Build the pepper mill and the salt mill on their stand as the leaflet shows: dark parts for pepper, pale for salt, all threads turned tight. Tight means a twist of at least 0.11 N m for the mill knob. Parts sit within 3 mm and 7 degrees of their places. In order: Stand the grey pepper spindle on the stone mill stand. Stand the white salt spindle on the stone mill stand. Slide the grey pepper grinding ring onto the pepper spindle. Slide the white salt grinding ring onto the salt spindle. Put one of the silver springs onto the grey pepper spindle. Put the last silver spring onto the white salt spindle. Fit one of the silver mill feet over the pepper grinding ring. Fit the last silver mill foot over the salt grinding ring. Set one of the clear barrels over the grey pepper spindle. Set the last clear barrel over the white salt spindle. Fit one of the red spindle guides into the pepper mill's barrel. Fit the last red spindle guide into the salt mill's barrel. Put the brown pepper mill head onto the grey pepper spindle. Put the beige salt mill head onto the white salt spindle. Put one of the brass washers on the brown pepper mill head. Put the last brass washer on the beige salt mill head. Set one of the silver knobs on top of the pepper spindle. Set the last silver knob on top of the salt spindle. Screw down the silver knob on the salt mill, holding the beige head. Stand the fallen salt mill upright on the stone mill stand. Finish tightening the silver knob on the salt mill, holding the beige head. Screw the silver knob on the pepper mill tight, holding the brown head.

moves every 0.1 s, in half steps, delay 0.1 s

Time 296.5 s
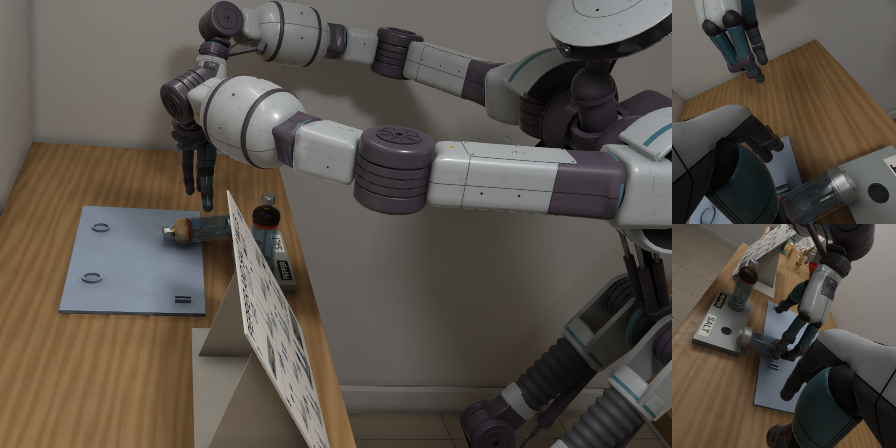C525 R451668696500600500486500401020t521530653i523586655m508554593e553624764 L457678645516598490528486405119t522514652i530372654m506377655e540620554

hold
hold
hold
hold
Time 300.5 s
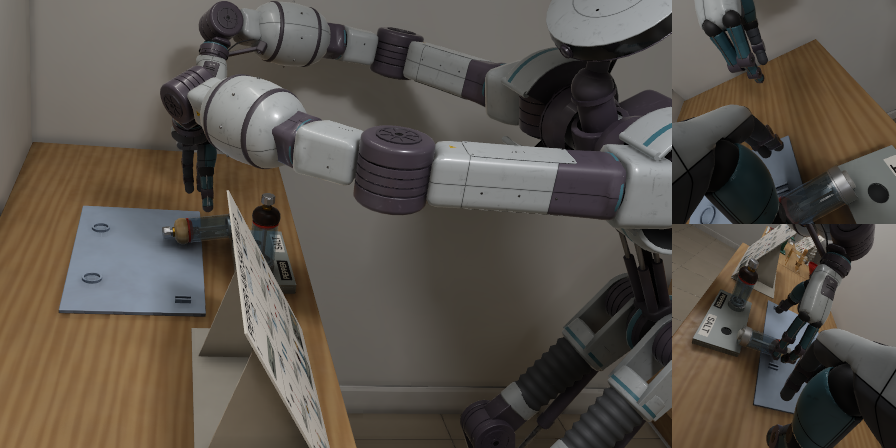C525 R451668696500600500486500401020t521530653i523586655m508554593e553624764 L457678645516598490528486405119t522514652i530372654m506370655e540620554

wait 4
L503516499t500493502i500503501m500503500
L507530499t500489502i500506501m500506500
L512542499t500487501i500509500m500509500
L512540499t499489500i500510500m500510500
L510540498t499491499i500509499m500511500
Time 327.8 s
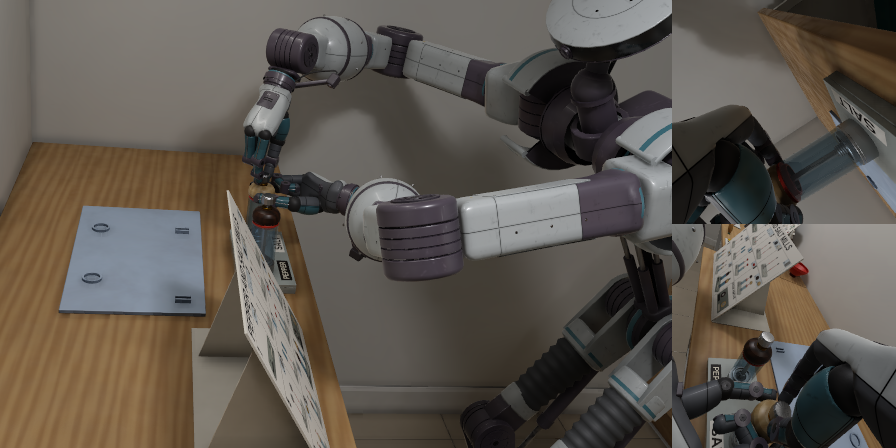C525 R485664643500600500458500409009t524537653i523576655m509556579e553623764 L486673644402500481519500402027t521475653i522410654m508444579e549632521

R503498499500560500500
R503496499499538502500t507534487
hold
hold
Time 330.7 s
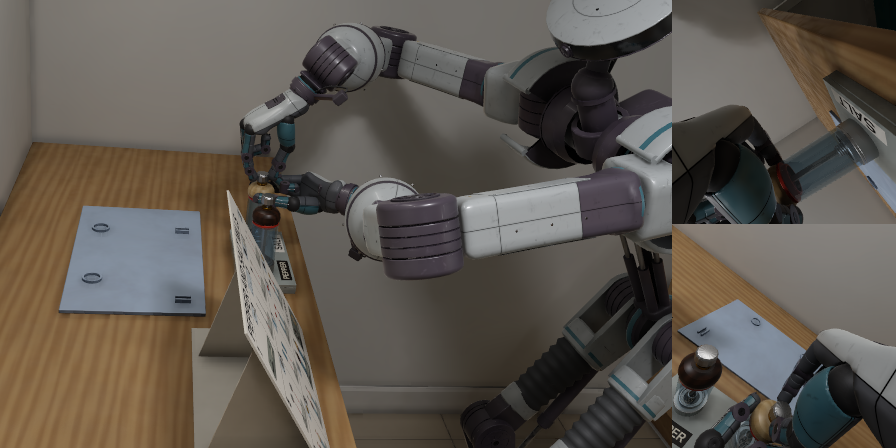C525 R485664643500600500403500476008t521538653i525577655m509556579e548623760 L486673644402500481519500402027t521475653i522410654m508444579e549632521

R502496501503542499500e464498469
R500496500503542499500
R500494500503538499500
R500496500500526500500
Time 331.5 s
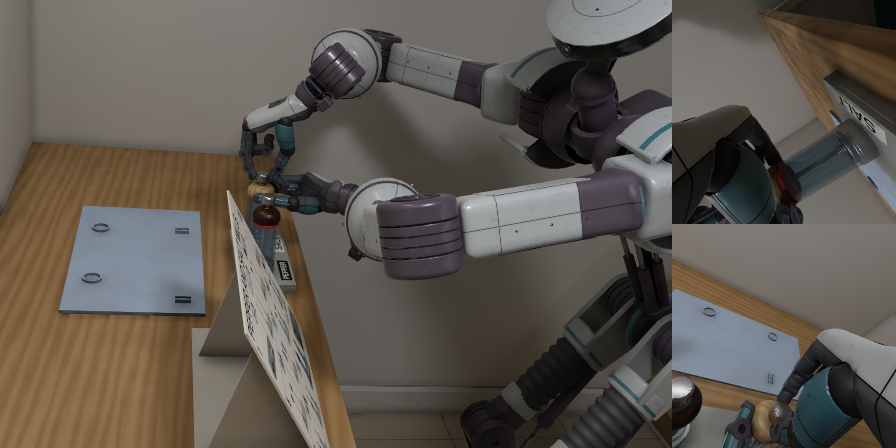C525 R485664644499600500401500514008t520538653i525576655m509556579e540624752 L486673644402500481519500402027t521475653i522410654m508444579e549632521

hold
hold
hold
Rt509526491i503476491
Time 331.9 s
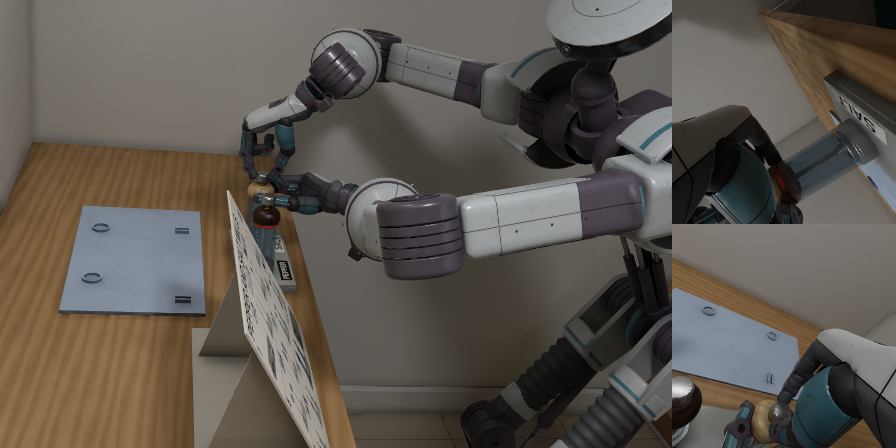C525 R485664644500600501401499515009t521537653i525576655m509556579e539624752 L486673644402500481519500402027t521475653i522410654m508444579e549631521

Rt503509498i501492498
Rt499500500i500501500
Rt500499500
Ri500501500
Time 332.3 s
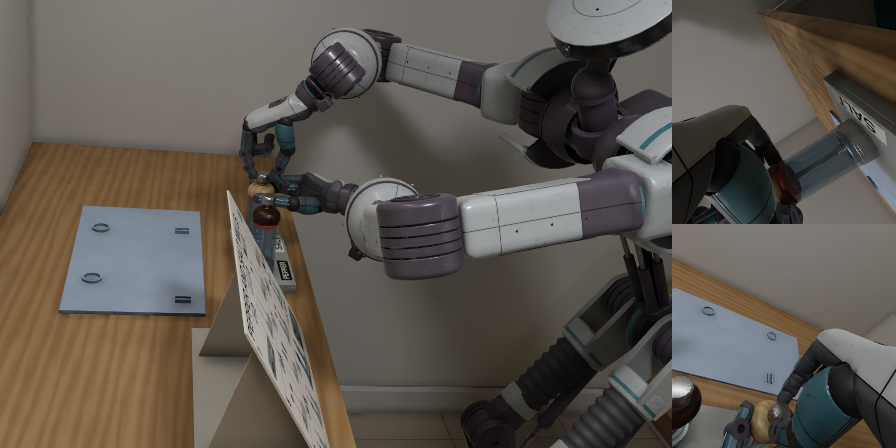C525 R485664644500600501401499515011t521536653i525577655m509556579e539624752 L486673644402500481519500402027t521475653i522410654m508444579e549632521

Rt501500500
Rt501498499i500502499
Rt501495499i499506499m500499504 Lt505467491
Rt501494499i498508499m500498508
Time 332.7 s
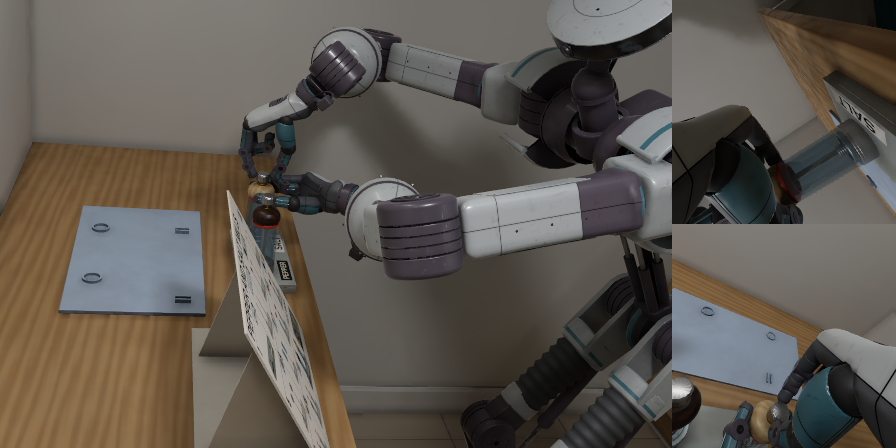C525 R486664644500600501401500515013t521534653i525579655m509556579e539624751 L486673644402500480520500402027t521475653i522410654m508444579e549632522

Rt500497500i498505500m500498509
R500502500t500500501m500499509
Rm500500506
Ri500499500m500500503
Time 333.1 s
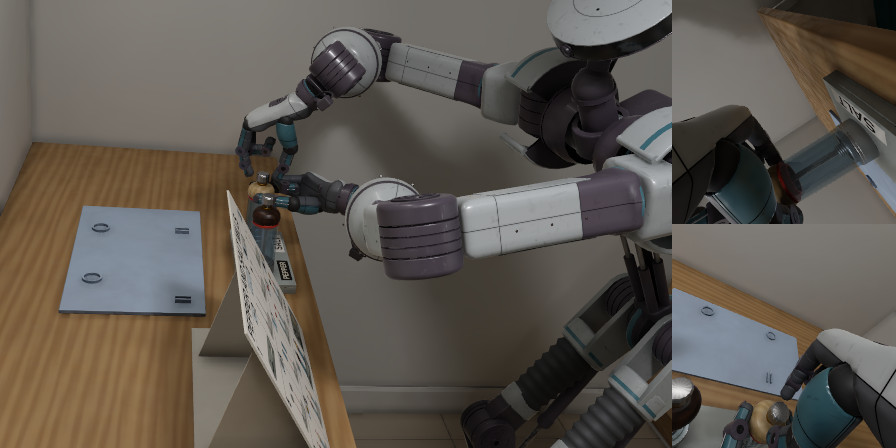C525 R486664644500600501401500515020t522530653i523586654m509554589e539624751 L486673644402500480520500402027t522475653i522410654m508444579e549632522

Rm500501502
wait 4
R498504499
hold
hold
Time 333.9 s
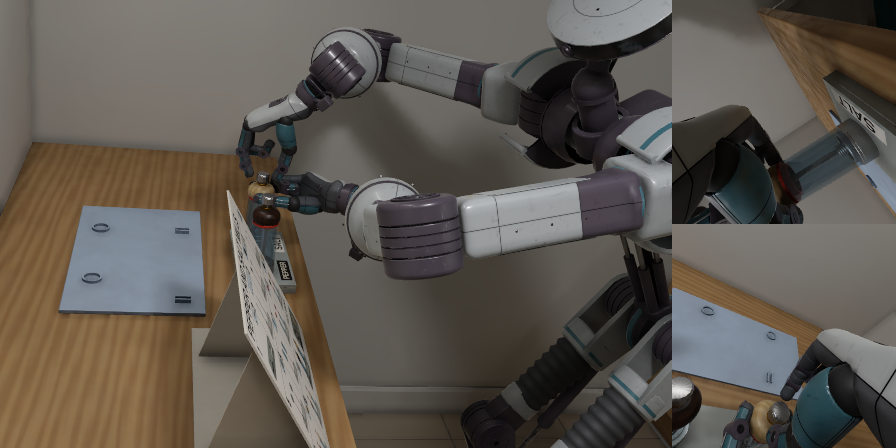C525 R486664644500600501401500515019t522531653i523586654m509555593e539624751 L486673644402500480520500402027t522475653i522410654m508444579e549632522

hold
Rt499499500i499501500 Lt504475494i504524494
Lt501491499i501508499
Rt500499500 Lt500501500i500499500
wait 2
Lt501500500i500500499
Lt501502500i500498500
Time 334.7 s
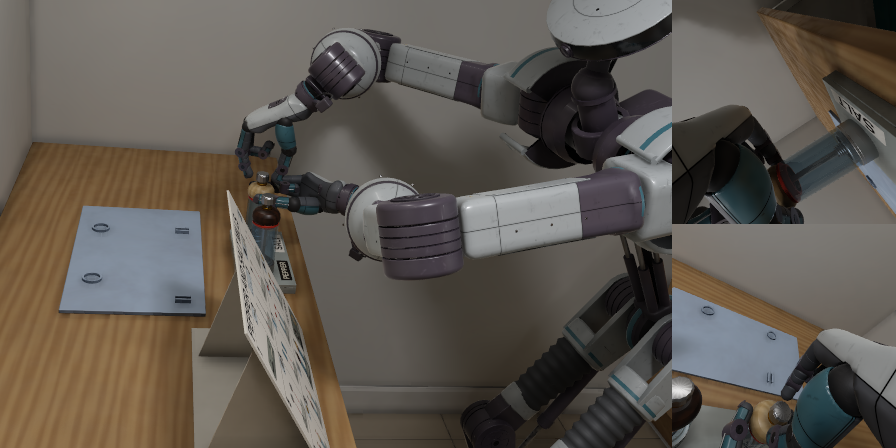C525 R485664644500600501401500515021t521530653i522586655m509555593e539624751 L486673644402500480520500402031t521477653i522408655m508444579e549632522

Lt501507500i500494500m500501504
Lt500511499i500489500m500502509
Lt500507500i500493500m500502509
Lm500501509
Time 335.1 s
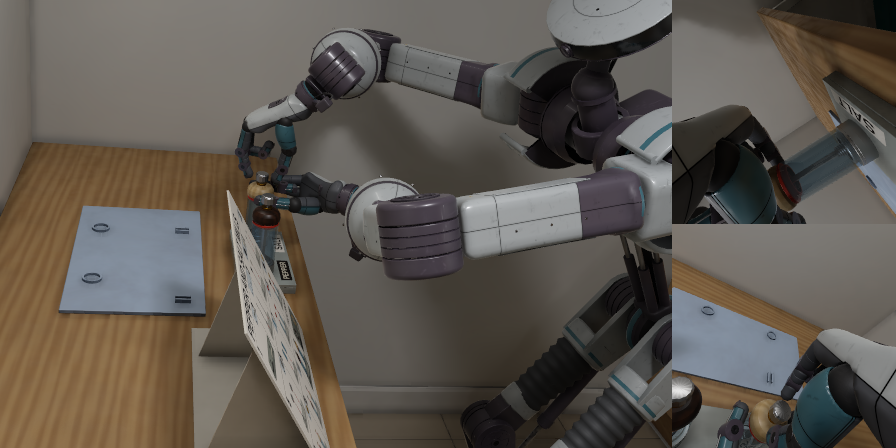C525 R485664644500600501401500515021t521530653i522586655m509555593e539624751 L486673644402500480520500402042t522485653i522400654m508446585e549632522

Lt500499500m500500506
hold
Lm500499502
Lm500499502
hold
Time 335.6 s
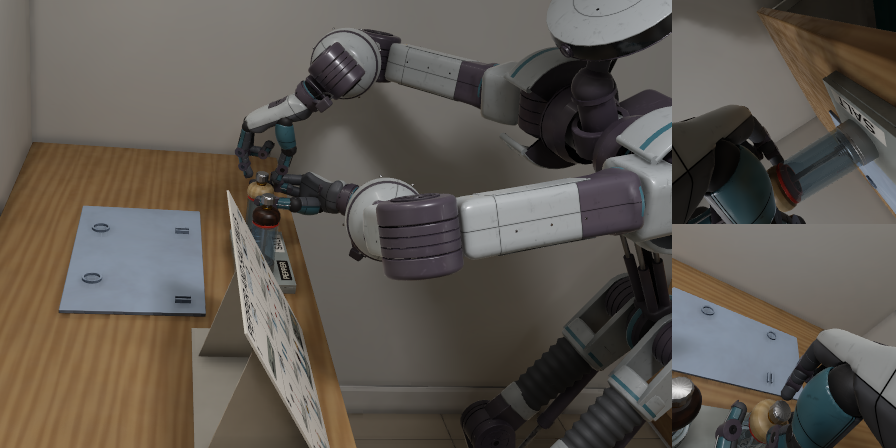C525 R485664644500600501401500515020t522530653i522586655m509555593e539624751 L486673644402500480520500402043t522485653i522398654m508446592e549632522

hold
hold
R500500500500494500500 L503500499m500500499
R500500500500462500500 L521500504
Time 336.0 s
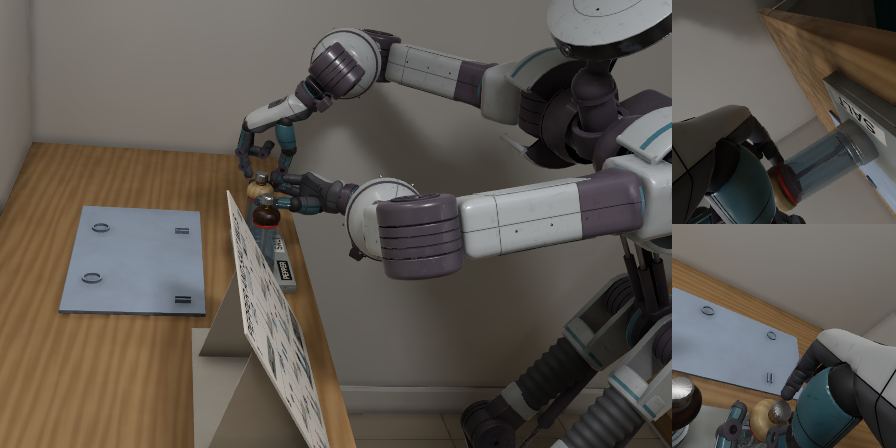C525 R485664644500600501401500515020t522530653i522586655m509555593e539624751 L486673644402500480520500402043t522485653i522398654m508445594e549632522

R500500500499428497500 L543500508e498508508
R501500503498408499500 L566500515e496512512
R503498504498404499500 L576498514e497514510
R501498503497408501500 L570500490500498500500e504514496
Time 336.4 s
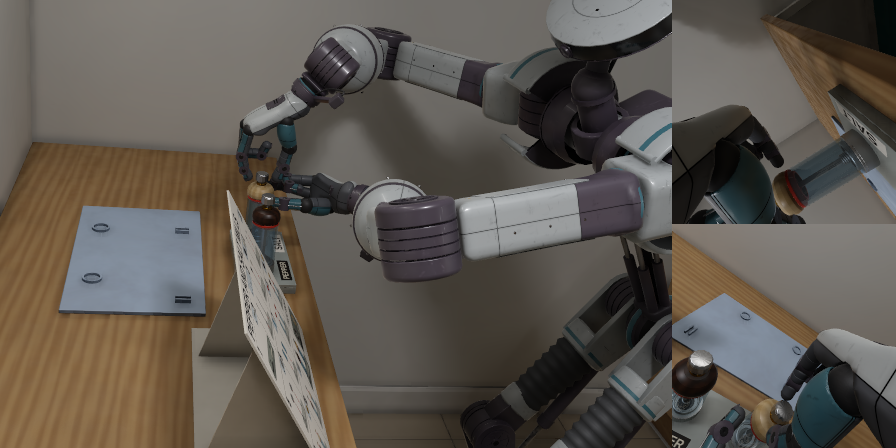C525 R485665643501600502403501475021t522530653i522586655m509555593e547623759 L493673645402500480520500402043t522485653i522398654m508445593e549633522

R497500501496414500500 L556500463501496503500e512510477
R498500499496416498500 L540502444501494503500e517506462
R498500499498416499500 L528504436500490500500e521508459
R498498499498414499500 L517502430500488500500e523502454
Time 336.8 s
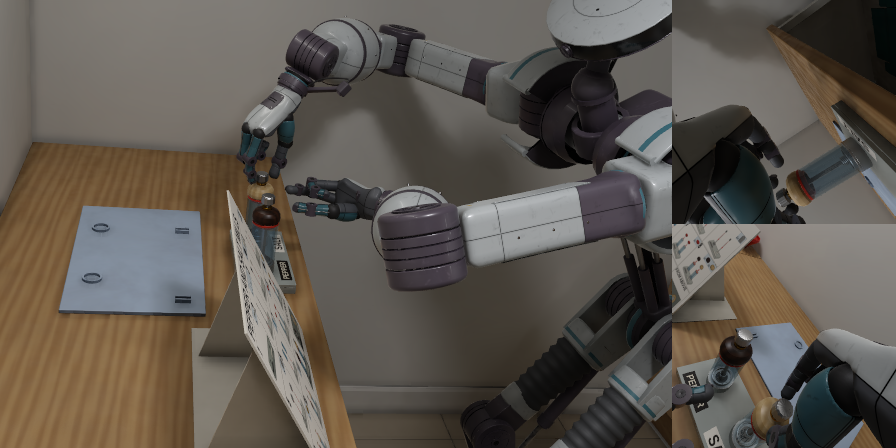C525 R486665644500600501435501424021t522530653i522586655m509555593e554622765 L506673640402500479521500402043t522485653i522398654m508445593e551635519

R497500501498414499500 L514502428500488500500e525498450
R498494499499422497500 L508504430500488500500e526500453
R499474497499452497500 L501502440500490500500e523498458
R501452489 L493500456
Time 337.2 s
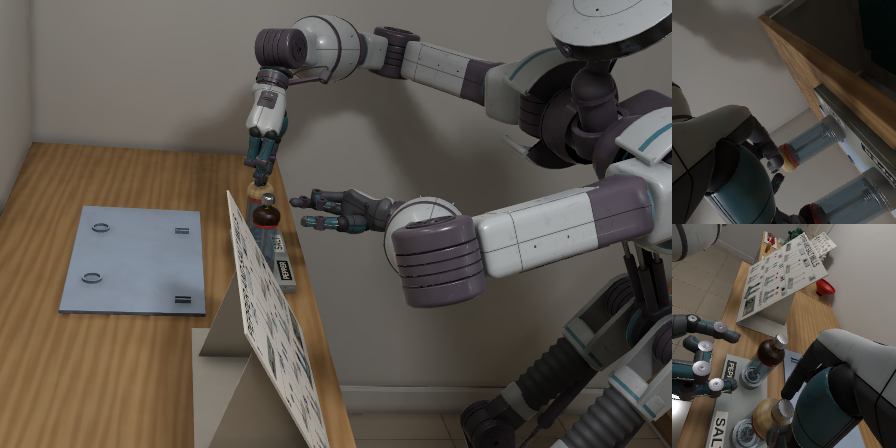C525 R485664644499600500486500401021t522530653i522586655m509555593e550624762 L509674626404500472528500404043t522485653i522398654m508445593e556635509

R505442467501496498500 L496500478
R512444441500494500500
R512466428500482500500e446494448 L500500500500498500500
R509488428501470498500e442500442
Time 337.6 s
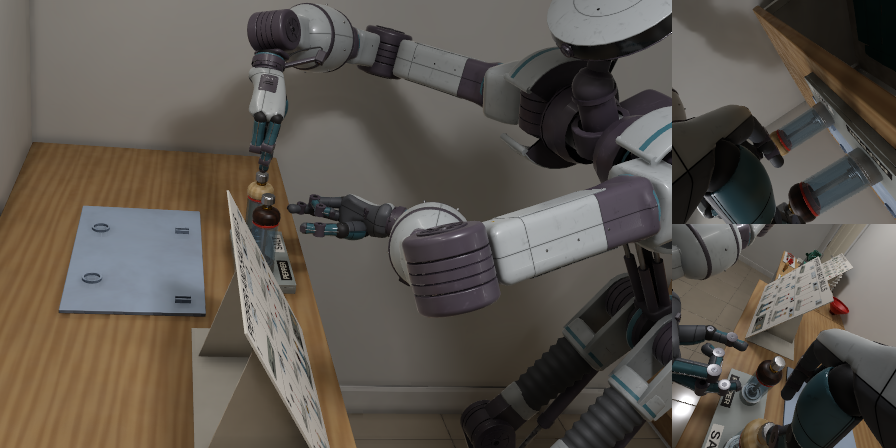C525 R487654638500600500496500400021t522530653i522586655m509555593e544623756 L508674620405500469531500405043t522485653i522398654m508445593e559635504

R508502435501464498500e445504441
R509506442500464500500
R507504445500466500500
R509508446500468500500
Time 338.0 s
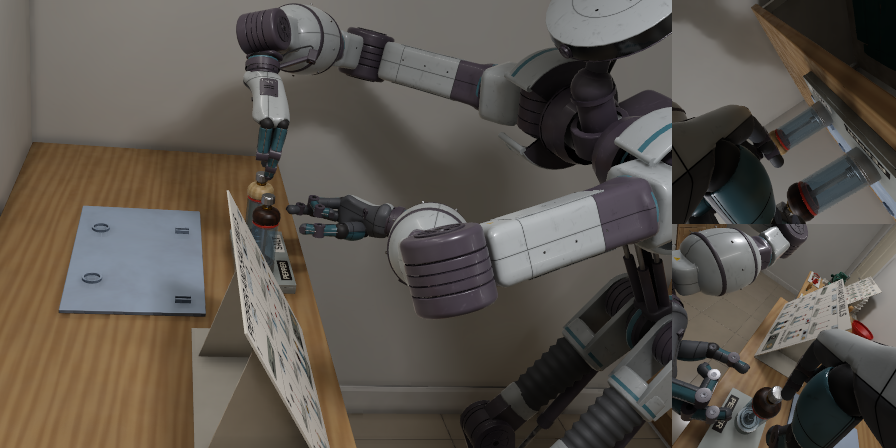C525 R488653624500600500518500402021t522530653i522586655m509555593e533623745 L508674620405500468532500405043t522485653i522398654m508445593e558635505

R506510452500474500500
R505508462500482500500
R503504481
hold
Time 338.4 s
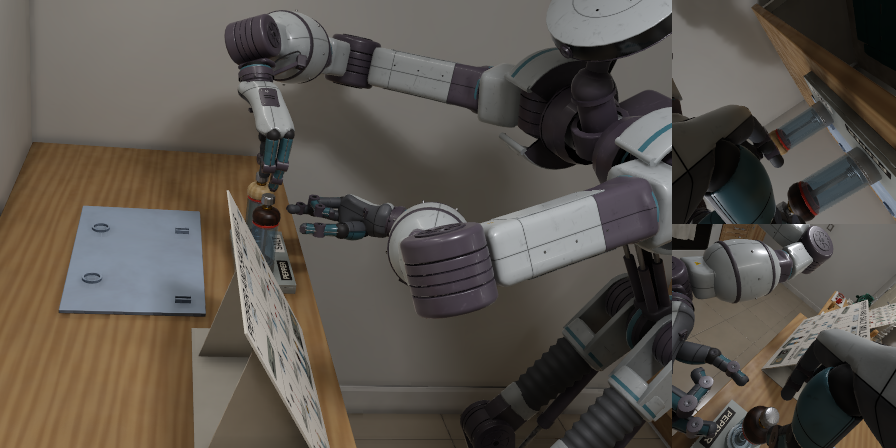C525 R490654615500600500536500407021t522530653i522586655m509555593e526625735 L508674620405500468532500405043t522485653i522398654m508445593e558635505

R501500503500500500500
hold
Rt500501500
R501508498t500502500i500499500 L486500497
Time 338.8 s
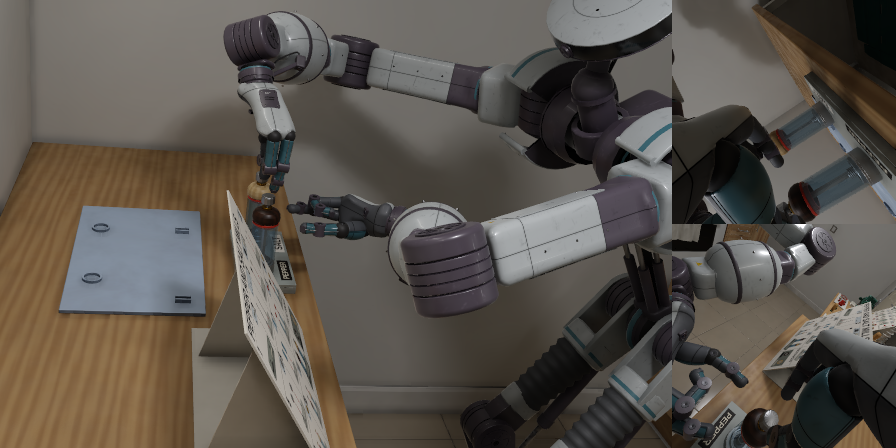C525 R490654614500600500537500407021t522530653i522586655m509555593e525626734 L508674620405500468532500405043t522485653i522398654m508445593e558635505

R503518499t500506499i501495499m500500498 L467498495e501486494
R502526501t499500500i500499500m500500501 L451496491e503480490
R501526503t500499500m500500501 L447494489e503478490
R500526500 L450498488e505484487
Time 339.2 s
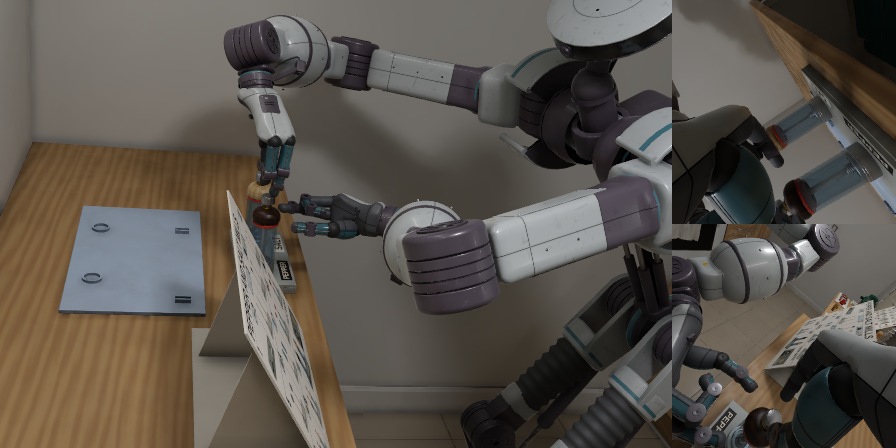C525 R490657614500600500537500407016t522533653i523584654m509555592e526627734 L503673619405500468532500405043t522485653i522398654m508445593e559633504

R500526500t500499500 L455500486e504488491
R500518500 L464500486e504488491
L471500490
L481500493
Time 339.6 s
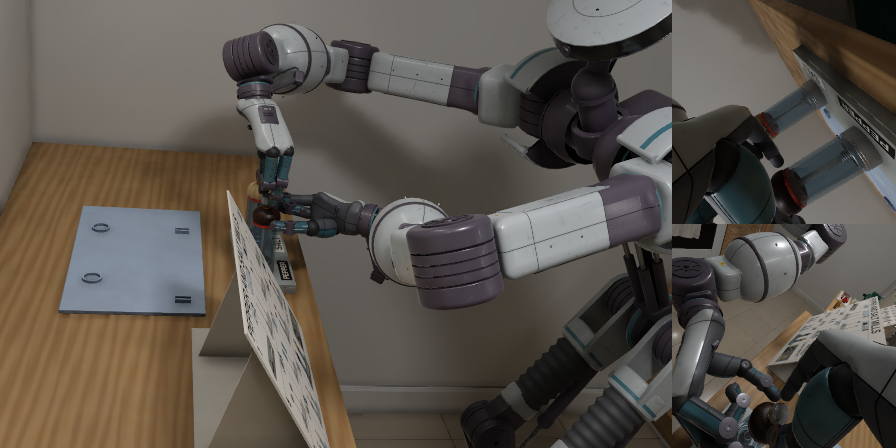C525 R490662614500600500537500407019t521531653i523585655m509555593e526628735 L493673617405500468532500405043t522485653i522398654m508445593e559630502

R500500500
hold
hold
Lt500497500i500503500
Lt500494500i500506500
